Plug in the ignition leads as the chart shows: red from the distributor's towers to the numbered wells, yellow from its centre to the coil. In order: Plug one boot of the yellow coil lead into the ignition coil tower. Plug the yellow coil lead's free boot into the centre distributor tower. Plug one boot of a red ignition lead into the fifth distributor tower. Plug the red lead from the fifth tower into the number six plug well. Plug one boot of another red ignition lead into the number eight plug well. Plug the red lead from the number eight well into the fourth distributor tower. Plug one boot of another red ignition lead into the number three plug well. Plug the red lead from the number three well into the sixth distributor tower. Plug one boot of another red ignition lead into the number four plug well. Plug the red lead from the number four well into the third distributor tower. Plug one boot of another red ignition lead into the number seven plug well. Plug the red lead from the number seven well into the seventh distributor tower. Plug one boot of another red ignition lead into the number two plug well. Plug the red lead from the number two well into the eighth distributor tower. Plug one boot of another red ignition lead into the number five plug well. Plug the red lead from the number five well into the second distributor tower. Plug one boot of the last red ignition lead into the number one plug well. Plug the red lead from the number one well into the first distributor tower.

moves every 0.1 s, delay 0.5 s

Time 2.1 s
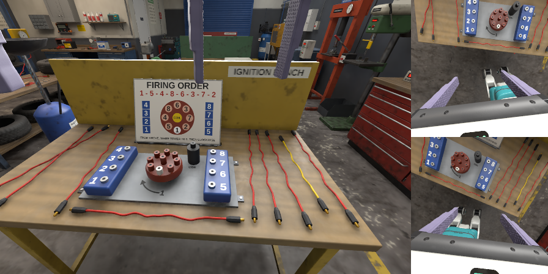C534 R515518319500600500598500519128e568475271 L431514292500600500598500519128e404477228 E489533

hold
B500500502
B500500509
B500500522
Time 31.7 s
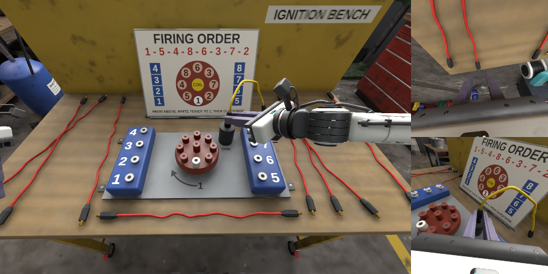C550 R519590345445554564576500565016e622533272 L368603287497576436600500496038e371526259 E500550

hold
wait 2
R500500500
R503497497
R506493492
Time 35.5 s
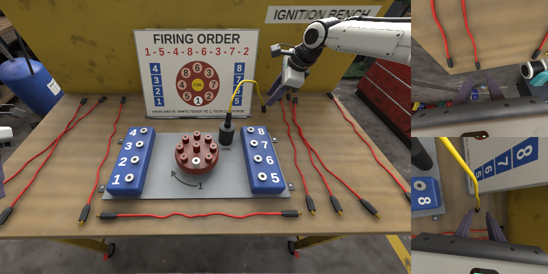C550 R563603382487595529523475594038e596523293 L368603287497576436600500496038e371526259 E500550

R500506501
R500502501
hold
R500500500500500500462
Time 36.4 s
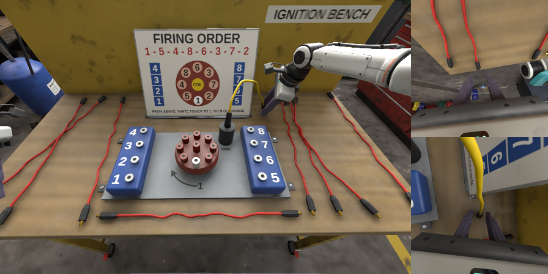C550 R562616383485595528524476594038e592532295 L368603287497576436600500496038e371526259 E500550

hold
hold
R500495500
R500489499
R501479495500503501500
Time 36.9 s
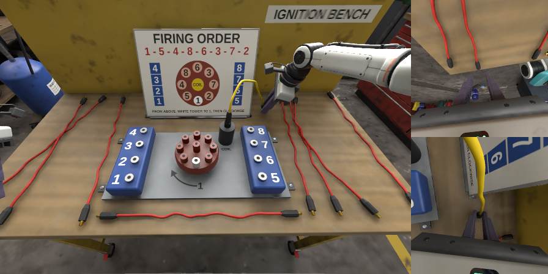C550 R562616383485595528524476594016e592532295 L368603287497576436600500496038e371526259 E500550

R503469489501506502500e517475490
R506460481501511503500e526466480
R508455472501516505500e532466474
R510452466501520506500e533465467
R511453462500522506500e533473464
R509453461500522506500e530481464
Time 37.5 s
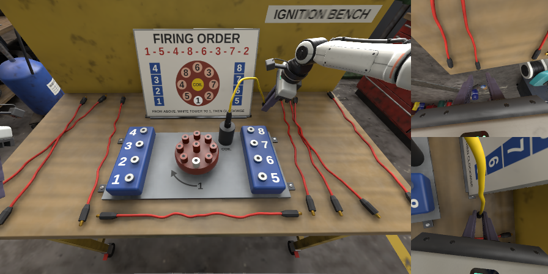C550 R562611383485595529525476594016e594529294 L368603287497576435600500496038e371526259 E500550

R505454461501522507500
R498458460501523507500
R489462459500523506500
R480467458500523506500
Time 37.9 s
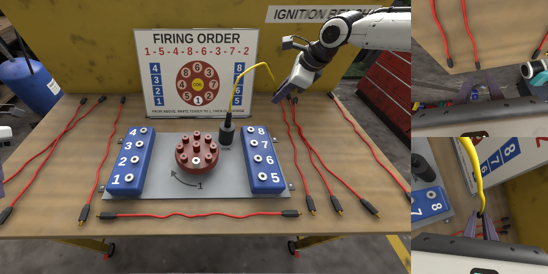C550 R566589370487592536551475582016e611511278 L368603287497576435600500496038e371526259 E500550

R474470457501523506500e497478485
R471471458501522506500e492474489
R469472460500521506500e486473494
R464478465500520506500e478471500
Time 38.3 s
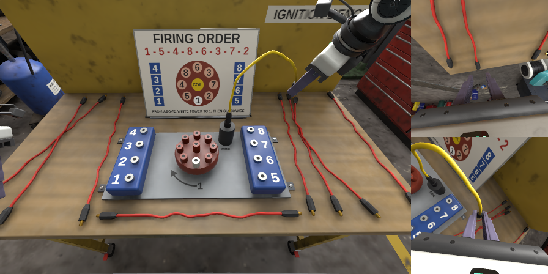C550 R567572354490590542575480563016e619506267 L368603287497576435600500496038e371526259 E500550

R457485472500517505500e468468507
R449492480500514504500e457468515
R443497487501511504500e449472519
R440501492501509504500e443476519
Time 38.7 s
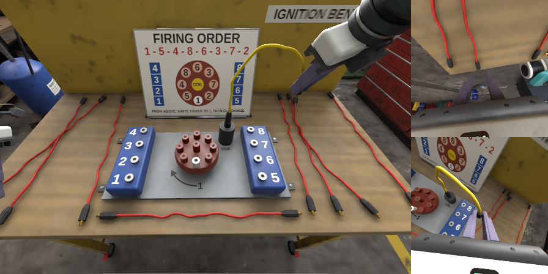C550 R557558336497588547593486533016e619497259 L368603287497576435600500496038e371526259 E500550

R439502493501509504500e440481517
R440503493501509503500e439487515
R442505493501508503500e440492511
R450512496500506503500e449498509
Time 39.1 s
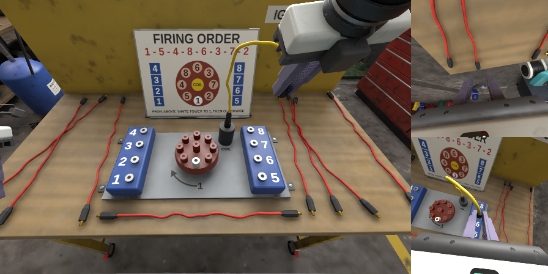C550 R535551323504588548600493505016e599480265 L368603287497576436600500496038e371526259 E500550

R462521499501505503500
R477532503501503502500
R489541506
R496547508500500501500
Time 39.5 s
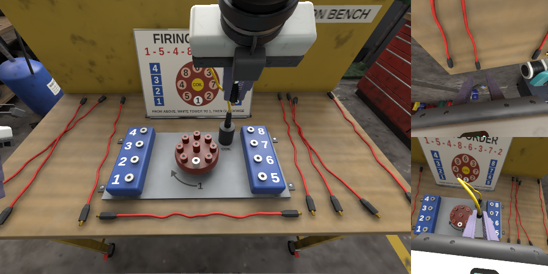C550 R509552320507587548599497490016e571473271 L368603287497576436600500496038e371526259 E500550

R500548509e486515514
R501542507
R501534504
R501523502
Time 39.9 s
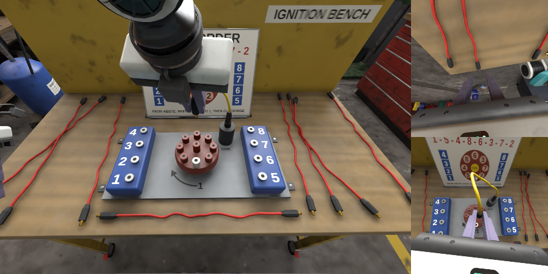C550 R495563320509587548599499483016e557477277 L368603287497576436600500496038e371526259 E500550

R501512502
R500504501
hold
hold
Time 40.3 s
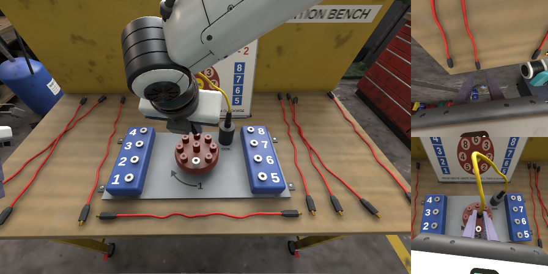C550 R494581323508587548599500483016e552482281 L368603287497576436600500496038e371526259 E500550

hold
hold
R500501500
R500502501
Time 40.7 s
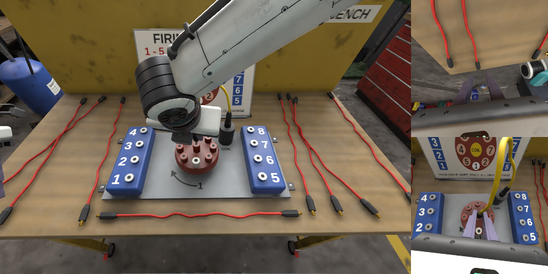C550 R495588324508587548599500483016e550485283 L368603287497576436600500496038e371526259 E500550

R500504501501500500500
R500505501
R499505500
R499505500
R500505500
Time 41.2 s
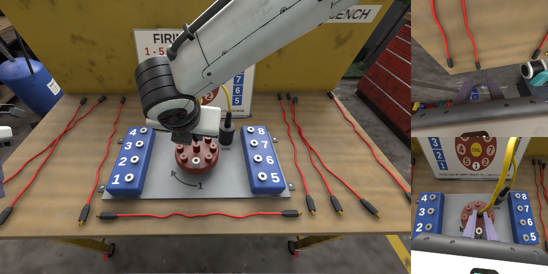C550 R495588324508587548599500483016e550485284 L368603287497576436600500496038e371526259 E500550

R500505500
R500506498
R500507498
R500509498
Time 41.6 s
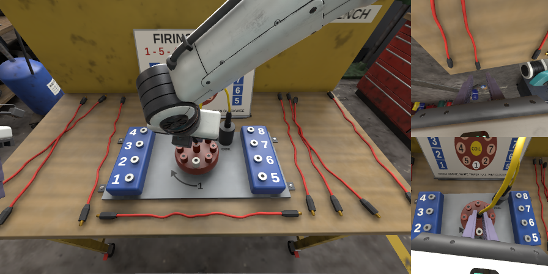C550 R494590324508587549599500483016e549486284 L368603287497576436600500496038e371526259 E500550

R500509498e496502501
R500511498
R500513497
R500513497
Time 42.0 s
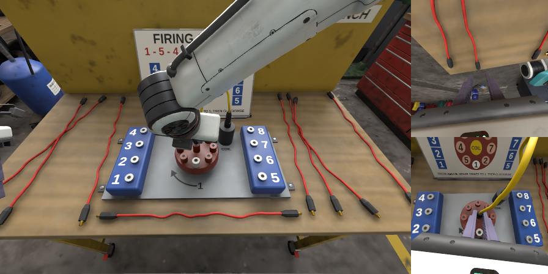C550 R494592324508586550599500483016e548487284 L368603287497576436600500496038e371526259 E500550

R499513497
R499516497
R500501501499500500500
R500501500497499500500
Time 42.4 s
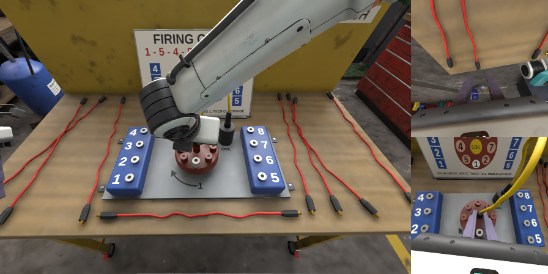C550 R495594325508586550599500483016e546487285 L368603287497576436600500496038e371526260 E500550

hold
hold
hold
hold
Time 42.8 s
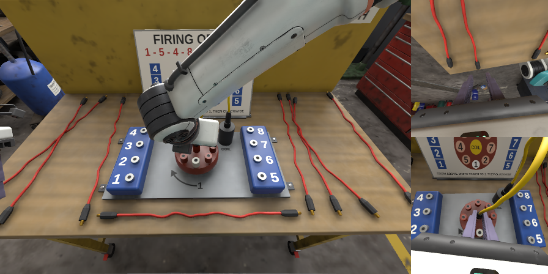C550 R494594325509585552598500483016e545488285 L367603287497577436600500496038e371526260 E500550

R500501499499500500510
R500501498498500501500
hold
R500501498499500500500
R499499499
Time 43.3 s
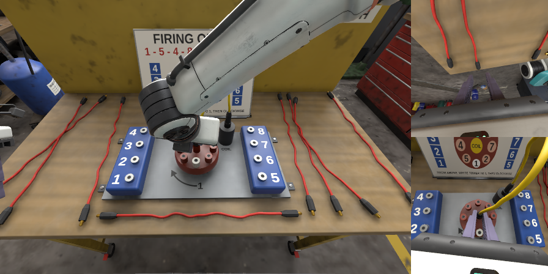C550 R495594324508586550599500483016e547488285 L368603287497576436600500496038e371526259 E500550

R499495497
R500489495
R501480490499500500500
R503472485498500500500
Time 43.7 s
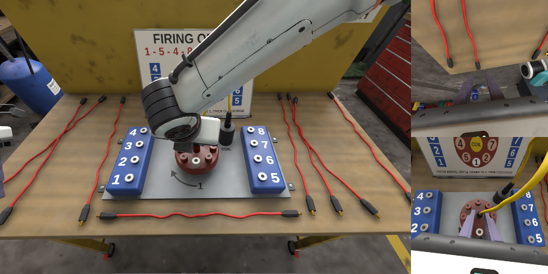C550 R495594324508587549599501483026e547488285 L368603287497576436600500496038e371526259 E500550

R513472483493500501500
R526477483488500502500e544491495
R541486484482499502500
R552494484477499503500
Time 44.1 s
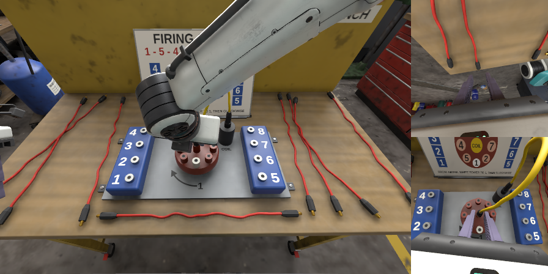C550 R494590322508587549599500483026e548486284 L368603287497576436600500496038e371526259 E500550

R559500484474499503500
R562502484473499503500e566528496
R562502483473500503500e557529492
R562502483473500503503e548530490
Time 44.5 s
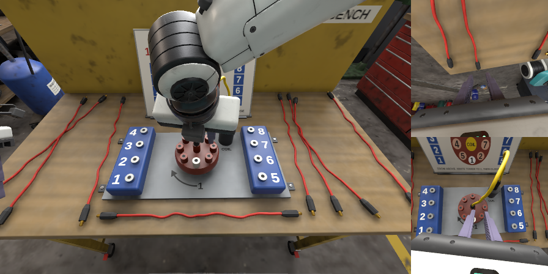C550 R505579314505594533599500484026e568482281 L368603287497576436600500496038e371526259 E500550

R562505484473499502500e538530491
R560509484473499502508e529529494
R558516485474499502500e522529497
R555523486476499502503e516529500
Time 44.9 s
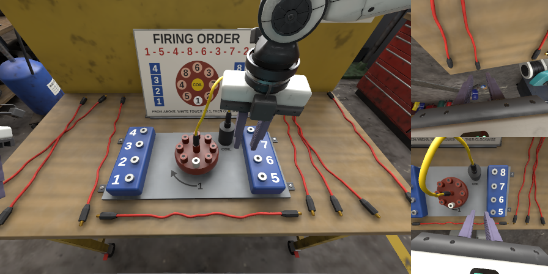C550 R531579307499600496599500486026e598493279 L368603287497576436600500496038e371526259 E500550

R548530487479499502500e510527503
R539535488483499501500
R527536490489499500500
R516532492494499500500
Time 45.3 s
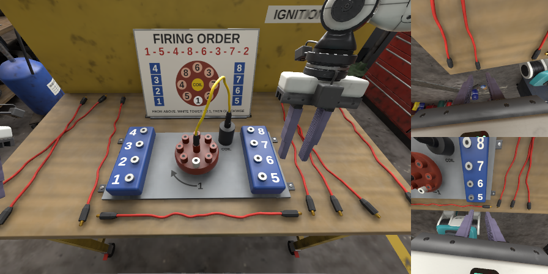C550 R553581300495592462599500487034e610503276 L368603287497576436600500496038e371526259 E500550

R507523495
R502515497499500499500
R500507499
R500503500
